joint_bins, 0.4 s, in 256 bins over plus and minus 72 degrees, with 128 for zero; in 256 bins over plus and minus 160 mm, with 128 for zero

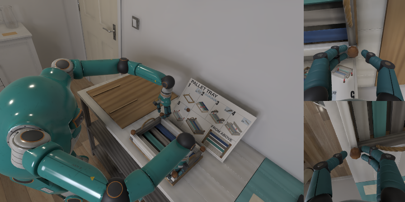R joints 95 58 -64 75 -93 93 -166, 597 -254 907, 0 -1 -100, 92 40 -1, 34, tips 0 -26 145, 12 25 147, -12 25 147. L joints 100 42 -65 67 -95 95 162, 608 130 907, 0 1 -100, -45 89 1, 34, tips 0 26 146, 12 -25 146, -12 -25 146. Torso joints 429. Base. Camera 363 -626 1683, 17 74 -66, 99 -13 10

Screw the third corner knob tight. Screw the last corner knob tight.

128 128 128 128 128 128 128 36 128 134 128 128 123 128 128 124 128 128 128 128 128 128 128 128 35 128 122 128 128 134 128 128 133 128 128 128 128 128
